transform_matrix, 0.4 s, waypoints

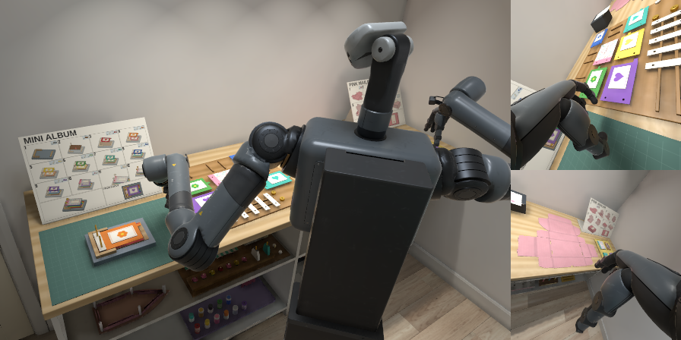R 538 -282 338, 0 0 -100, 100 0 0, 96, tips 17 -13 122, 29 106 123, 6 107 125, -18 107 121. L 248 562 71, -1 4 -100, -100 -5 1, 37, tips 17 -9 115, 27 -83 116, 6 -44 74, -13 -40 67. Base. Camera -700 115 847, 84 15 -52, 21 -97 7
right matrix: 0.000 1.000 0.000 0.538 1.000 0.000 0.001 -0.282 0.001 0.000 -1.000 0.338; gripper: 0.096; thumb: 0.017 -0.013 0.122; index: 0.029 0.106 0.123; middle: 0.006 0.107 0.125; ring: -0.018 0.107 0.121
left matrix: 0.048 -0.999 -0.007 0.248 -0.998 -0.048 0.042 0.562 -0.043 0.005 -0.999 0.071; gripper: 0.037; thumb: 0.017 -0.009 0.115; index: 0.027 -0.083 0.116; middle: 0.006 -0.044 0.074; ring: -0.013 -0.040 0.067
base: 0.000 0.000 0.000

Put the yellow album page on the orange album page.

right matrix: 0.000 1.000 -0.001 0.538 1.000 0.000 0.002 -0.282 0.002 -0.001 -1.000 0.338
left matrix: 0.505 -0.863 -0.017 0.371 -0.863 -0.505 0.018 0.453 -0.024 0.006 -1.000 0.053
